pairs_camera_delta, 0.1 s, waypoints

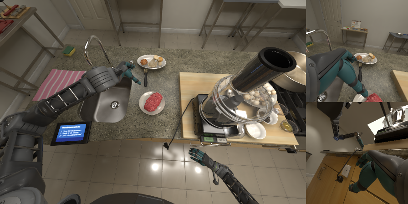R 275 382 728, -79 -11 60, -34 -74 -58, 68, tips 15 5 124, 21 88 125, 4 88 125, -12 89 122. L -93 -149 548, 57 13 81, 36 85 -39, 96, tips 15 12 123, 21 -104 125, 4 -106 126, -13 -107 122. Base. Camera 1598, 0 -42 -91

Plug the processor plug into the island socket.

R: position x=+1 y=-1 z=+0 rotation rx=-0.3 ry=+0.9 rz=+0.0 thumb thumb_x=+0 thumb_y=+0 thumb_z=+0 index index_x=+0 index_y=+0 index_z=+0 middle middle_x=+0 middle_y=+0 middle_z=+0 ring ring_x=+0 ring_y=+0 ring_z=+0 | L: position x=+1 y=+0 z=+0 thumb thumb_x=+0 thumb_y=+0 thumb_z=+0 index index_x=+0 index_y=-2 index_z=+0 middle middle_x=+0 middle_y=+0 middle_z=+0 ring ring_x=+0 ring_y=+0 ring_z=+0 | base forward=-44 left=-5 turn_left=+9.4
